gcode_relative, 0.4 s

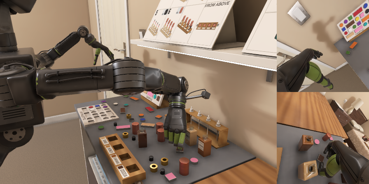R 524 -326 19, 0 0 -100, -60 -80 0, 18, tips 17 23 106, 17 70 107, 6 43 74, -10 40 66, -22 39 60. L 480 449 215, 1 0 -100, -100 0 -1, 96, tips 15 12 123, 21 -106 124, 4 -106 125, -13 -107 122, -28 -104 102. Base. Camera 126 -876 448, 38 87 -31, 91 -42 -4

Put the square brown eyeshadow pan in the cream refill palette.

T1 G91 G1 X-4.1 Y-1.7 Z-17.9 A0.0 B0.0 C0.0 S18.3
